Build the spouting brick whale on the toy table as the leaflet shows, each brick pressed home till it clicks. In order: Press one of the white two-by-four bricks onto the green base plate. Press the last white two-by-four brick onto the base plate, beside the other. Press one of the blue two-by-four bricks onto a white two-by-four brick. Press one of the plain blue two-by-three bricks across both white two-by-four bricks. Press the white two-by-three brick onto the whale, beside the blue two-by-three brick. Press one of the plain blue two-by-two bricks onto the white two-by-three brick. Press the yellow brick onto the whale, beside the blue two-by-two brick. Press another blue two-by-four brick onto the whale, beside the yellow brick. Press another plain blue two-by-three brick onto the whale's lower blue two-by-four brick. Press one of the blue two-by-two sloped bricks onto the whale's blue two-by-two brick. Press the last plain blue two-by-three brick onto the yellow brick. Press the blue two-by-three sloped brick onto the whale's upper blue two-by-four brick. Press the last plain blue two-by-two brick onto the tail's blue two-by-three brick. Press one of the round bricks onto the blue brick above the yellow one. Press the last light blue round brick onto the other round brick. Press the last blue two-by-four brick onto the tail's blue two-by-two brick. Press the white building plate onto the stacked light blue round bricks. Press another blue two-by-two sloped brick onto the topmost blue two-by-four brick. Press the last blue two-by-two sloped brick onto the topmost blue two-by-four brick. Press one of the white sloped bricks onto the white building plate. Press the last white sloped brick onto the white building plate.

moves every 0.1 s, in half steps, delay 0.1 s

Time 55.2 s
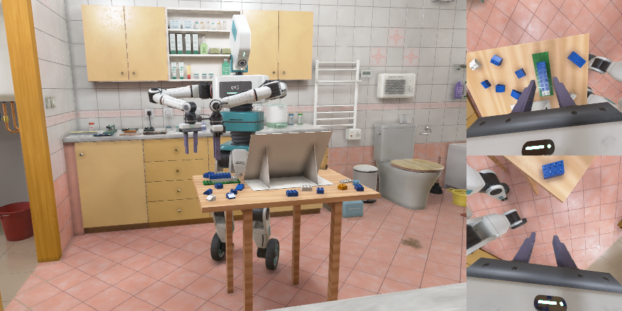C512 R442594741499600500419499442046e383511783 L480589673500600500483500598046e552504683

R607496470e559518383 L500500500
R610498476e569516389
R611502482
R610504487
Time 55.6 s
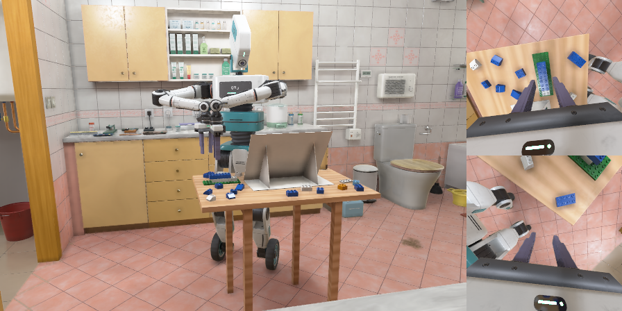C512 R465594734499600500419499442046e395514756 L480589673500600500483500598046e552504683

R600508495
R585514501
R557516503
R531516503
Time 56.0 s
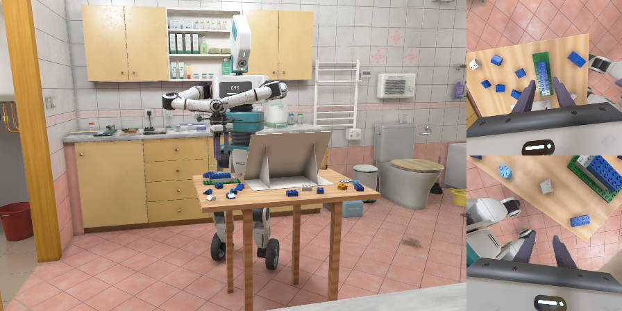C512 R487595732499600500419499442046e413519739 L480589673500600500483500598046e552504683

R513510502
hold
hold
hold
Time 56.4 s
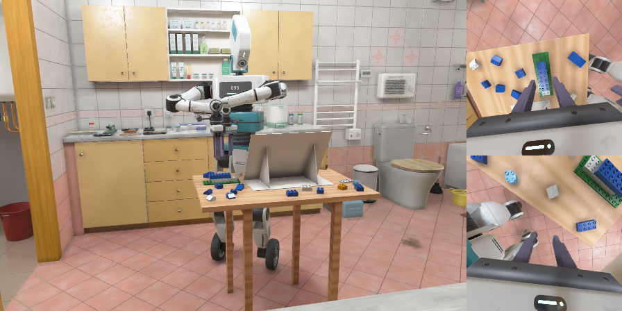C512 R491598732500600500419500442046e417521737 L480589673500600500483500598046e552504683

B500500499
B499500494
B498500487
B497500481
B497500474
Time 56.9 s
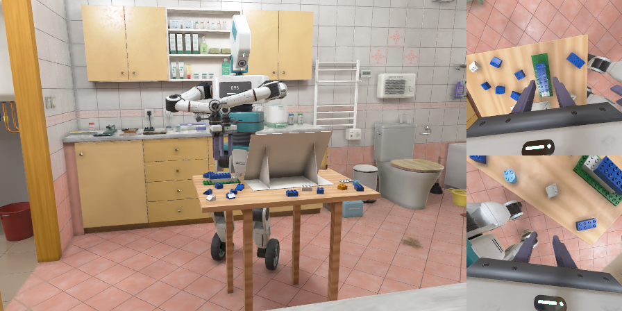C512 R491598733500600500418500443046e416521740 L478589674500600500484500599046e550504683

L498500501 B496500468
R498500501 B495500462
B494500456
B494501450
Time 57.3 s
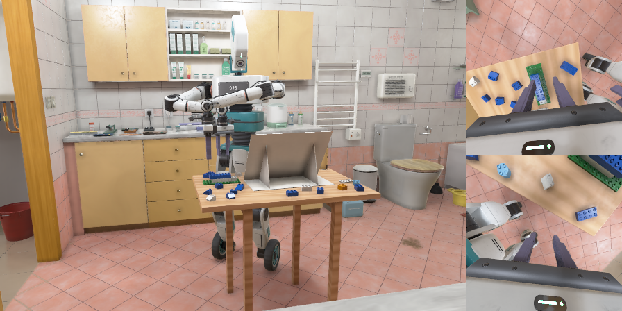C512 R486598738500600500413500451046e412521751 L467589680500600500494500600046e540505682

B493501445
B492500440
L498500501 B492500436
B491501432
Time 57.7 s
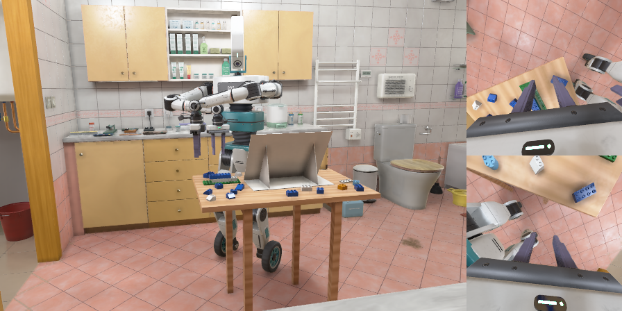C512 R479598747500600500406500467046e408521772 L451589693500600500511500599046e523505683

B491501428
B490501425
B490500423
B490500421
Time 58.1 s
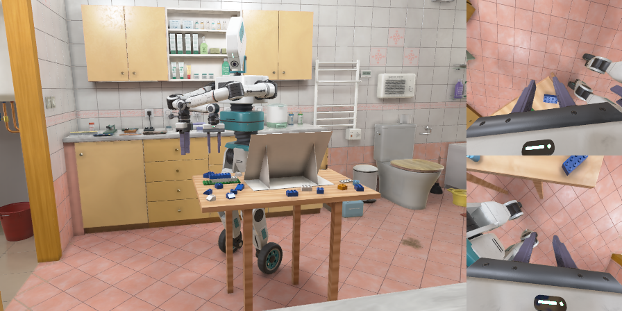C512 R472598761500600500401500488046e409521801 L433590714500600500532500595046e501505688

B490501419
B489501417
B489501416
B489501417
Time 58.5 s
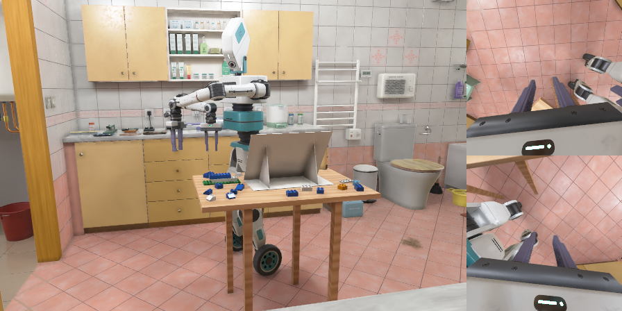C512 R468598777500600500401500513046e417521832 L418590742500600500555500584046e478505700

B489501417
R500500500 L500500500 B490501418
B490501420
B490501422
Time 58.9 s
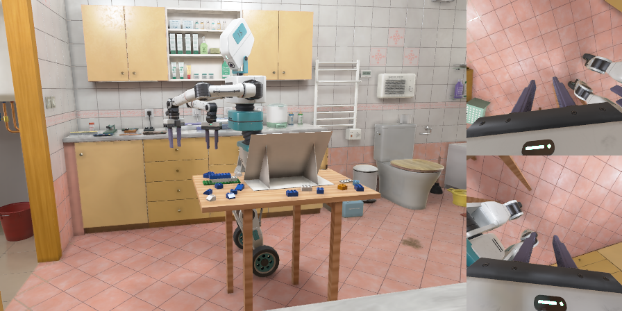C512 R468598795500600500407500538046e433521861 L411589773500600500574500567046e458505718

B490500424
B491500427
B491501431
B491501435
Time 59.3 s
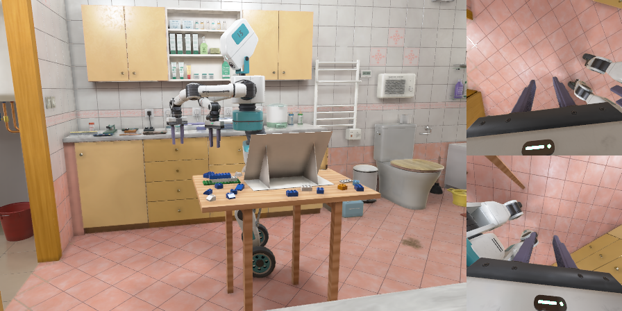C512 R472598811500600500419500558046e453521883 L412589803500600500588500548046e445505738

B492500440
B493500444
L499500498 B494500449
B494501455
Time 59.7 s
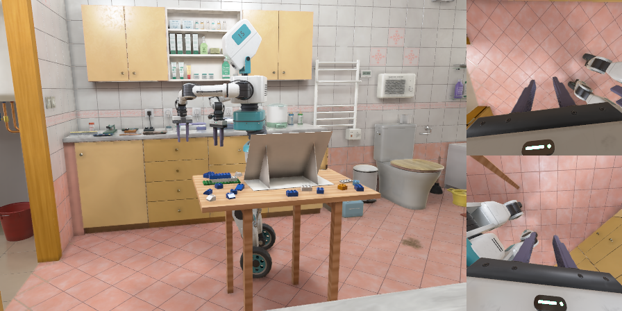C512 R479598822500600500431500573046e473521897 L418589826500600500595500531046e438505756

B495501461
B496500466
B497500472
B497500479
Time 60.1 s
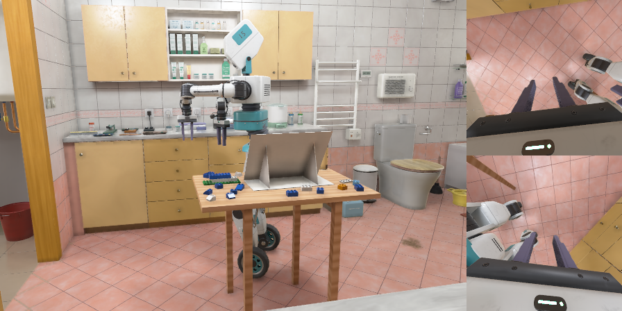C512 R484598829500600500441500581046e488521904 L424589840500600500598500518046e435505768

R499500498 B498500486
L499500498 B499500492
L499500498 B501500498
B504500505
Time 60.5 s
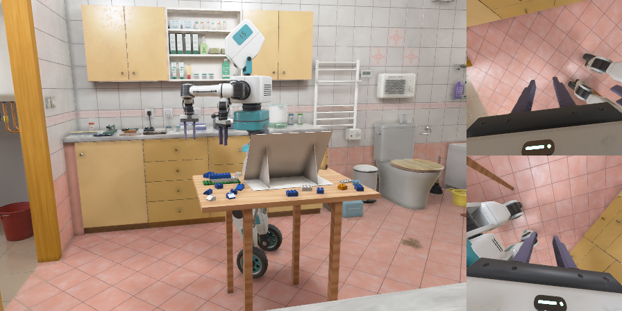C512 R486598832500600500445500583046e493521906 L427589846500600500599500514046e434505773

B509500512
B515500518
B521500523
L497502499 B526501529
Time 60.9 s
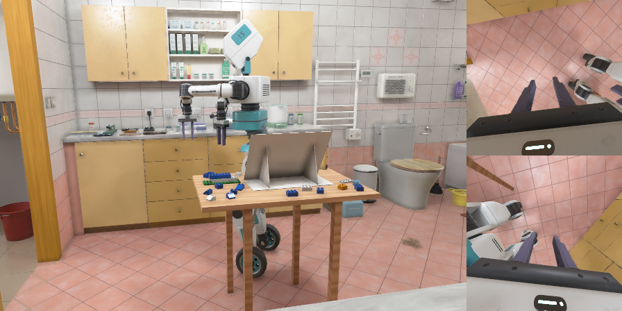C512 R482598831499600500442500582046e487521906 L422589843500600500599500517046e431504771

R499500498 B530501534
B535501540
B540501546
B544502551
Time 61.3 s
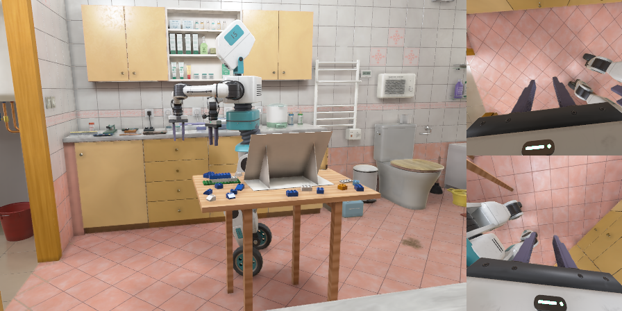C512 R466597829499600500434500575046e464521903 L406589835500600500596500527046e423505764

B548503555
L501500497 B552503560
B556503564
B559504568
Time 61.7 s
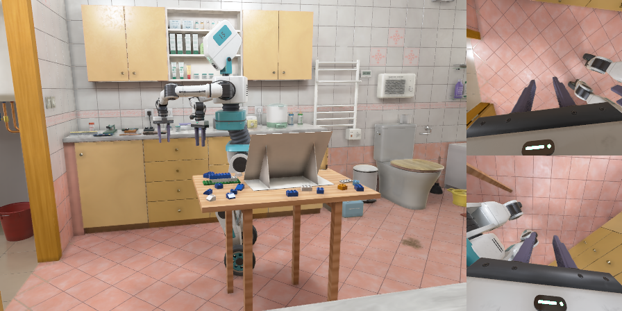C512 R443597822500600500422500563046e428521895 L382589817500600500590500543046e411505750

B562504571
B565504574
B567505577
B569505579
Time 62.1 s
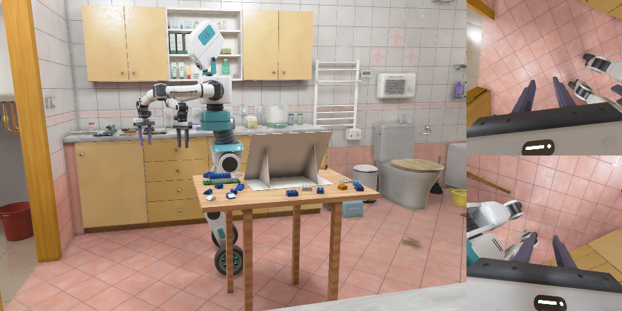C512 R415598808500600500411500545046e384521876 L356589790500600500579500561046e399505730

R501500497 B570505581
B572506582
B573506583
B573506584
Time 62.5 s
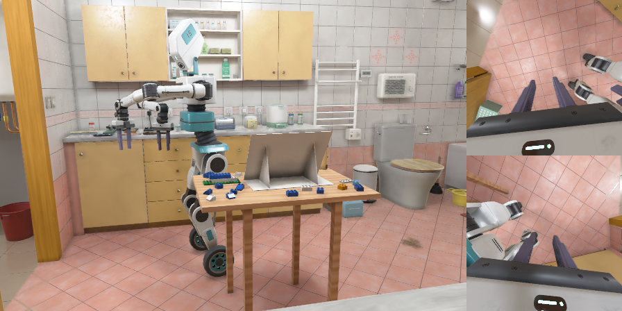C512 R387598784500600500402500521046e341521842 L335589753500600500561500579046e391505705

B573506584
L502500499 B572506584
B572505583
B571505581
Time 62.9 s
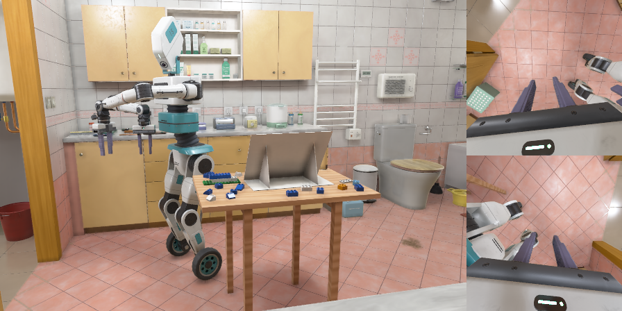C512 R366598753500600500400500495046e306521797 L323589709500600500539500592046e390505678

B569505580
B567505578
B565505575
B563504572
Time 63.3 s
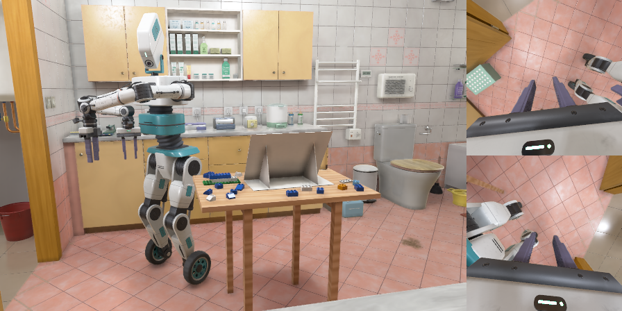C512 R353598719500600500404500471046e285521747 L323590666500600500515500599046e395505652

B560504569
R500500500 B556503565
B553503560
B549502556
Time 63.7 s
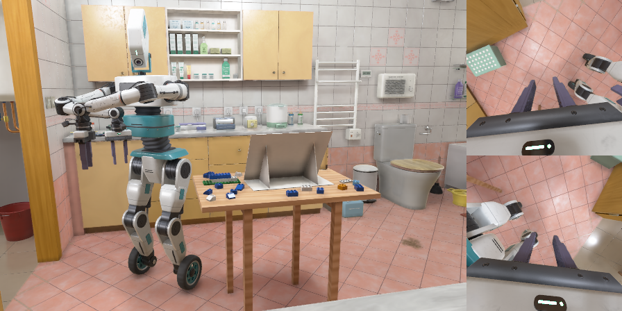C512 R350598688500600500413500451046e276521701 L332590630500600500494500600046e405505632

B545502552
B541502547
L499498503 B536502542
B531501536
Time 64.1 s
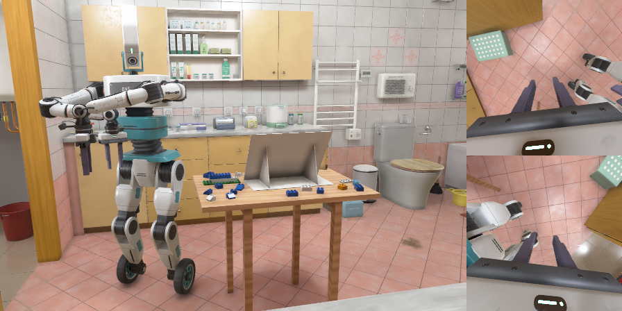C512 R351598664500600500422500438046e277521666 L343590604500600500478500597046e415505618

B526500530
B522500525
R498500501 B517500519
L500500500 B511500513
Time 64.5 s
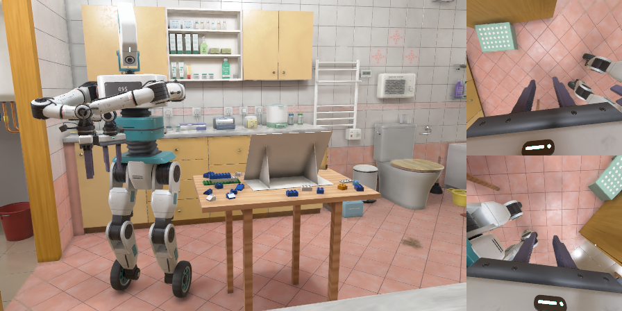C512 R354598651500600500428500430046e280521645 L351589590500600500468500595046e422505611

L498500501 B505500506
R499500503500500500500
hold
R500500500
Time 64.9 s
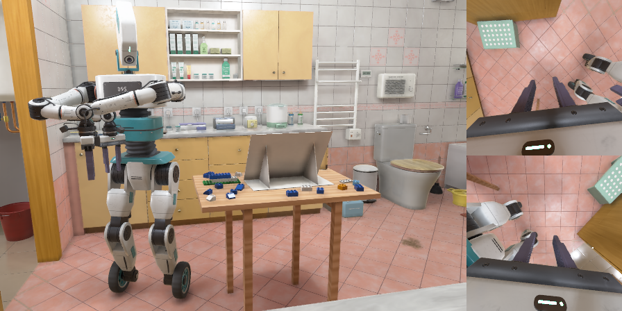C512 R355598647500600500430500429046e281522639 L354589587500600500466500594046e423505609

hold
hold
R500500500 B502500501
B509500505
B519500511
